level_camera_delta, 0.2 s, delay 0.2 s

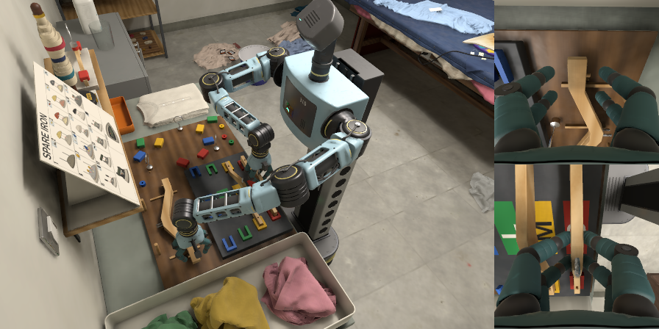R 59 970 804, 0 100 4, 90 -1 43, 7, tips 19 -11 130, 19 12 131, -19 12 130, -19 -11 130. L -162 1008 513, 0 100 0, -91 0 -42, 53, tips 19 35 131, 19 -35 131, -19 -35 131, -19 35 131. Base. Camera 1091, 1 75 66, 100 -2 0

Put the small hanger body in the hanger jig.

R501512498497500499493t500525485i500461472m500463473r500536474 L500500500500500500501i500500500m500500500r500500500 B500500500
